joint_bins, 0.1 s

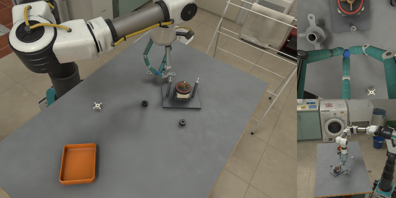R joints -29 73 36 108 -103 98 -28, 347 -502 123, 1 0 -100, -82 -58 -1, 10, tips 0 -11 199, 11 5 199, -9 5 199. Torso joints 427. Base. Camera 63 -1062 706, 27 59 -76, 94 -34 7

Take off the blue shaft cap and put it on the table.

123 121 126 133 121 123 123 0 128 128 128 128 128 128 128 128 128 128 128 128 128
